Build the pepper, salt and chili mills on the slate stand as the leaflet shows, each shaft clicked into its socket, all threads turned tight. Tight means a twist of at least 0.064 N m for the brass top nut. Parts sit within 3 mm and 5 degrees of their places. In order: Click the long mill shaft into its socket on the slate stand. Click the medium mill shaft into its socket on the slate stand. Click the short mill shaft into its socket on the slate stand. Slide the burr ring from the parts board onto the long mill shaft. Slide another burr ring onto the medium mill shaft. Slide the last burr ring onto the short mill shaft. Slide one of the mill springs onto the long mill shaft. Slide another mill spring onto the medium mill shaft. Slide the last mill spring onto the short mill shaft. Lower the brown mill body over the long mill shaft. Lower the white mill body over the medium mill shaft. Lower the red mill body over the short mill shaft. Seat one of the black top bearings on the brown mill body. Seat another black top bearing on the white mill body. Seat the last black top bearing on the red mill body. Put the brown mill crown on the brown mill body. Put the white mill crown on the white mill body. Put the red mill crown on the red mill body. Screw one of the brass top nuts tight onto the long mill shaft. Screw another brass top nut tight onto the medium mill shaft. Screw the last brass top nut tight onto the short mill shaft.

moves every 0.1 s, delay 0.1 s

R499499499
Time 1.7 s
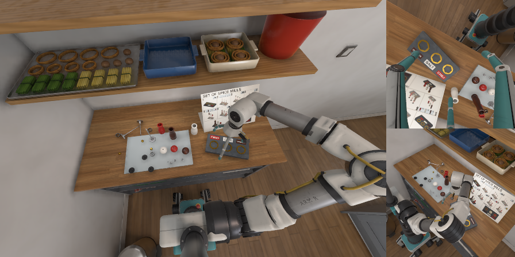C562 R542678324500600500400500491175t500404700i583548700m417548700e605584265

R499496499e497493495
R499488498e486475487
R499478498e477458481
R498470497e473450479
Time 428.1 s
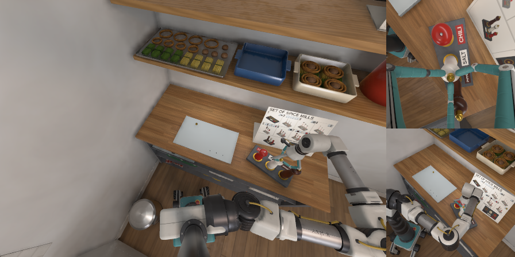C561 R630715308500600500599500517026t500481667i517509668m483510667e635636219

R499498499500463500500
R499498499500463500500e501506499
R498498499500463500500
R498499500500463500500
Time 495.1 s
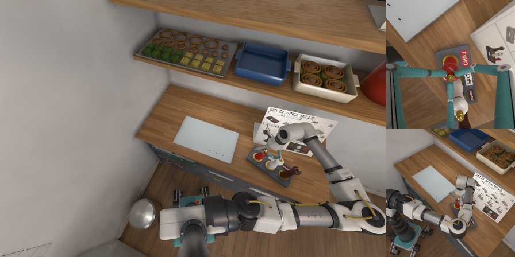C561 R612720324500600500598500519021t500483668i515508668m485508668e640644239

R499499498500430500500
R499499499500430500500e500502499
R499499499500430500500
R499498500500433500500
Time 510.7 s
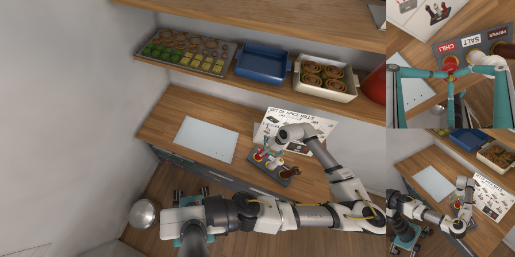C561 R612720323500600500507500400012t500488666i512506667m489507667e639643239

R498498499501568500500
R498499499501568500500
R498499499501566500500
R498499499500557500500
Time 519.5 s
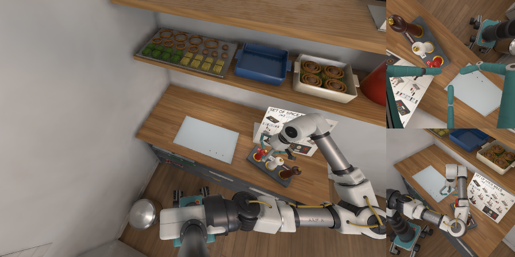C561 R596688311500600500402500522045t500471667i525515667m475514667e640641238

hold
hold
hold
hold
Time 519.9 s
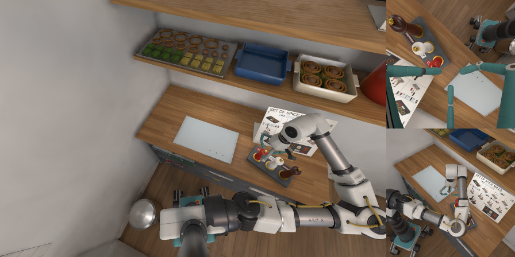C561 R596688311500600500402500522045t500471667i525515667m475514667e640641238

done
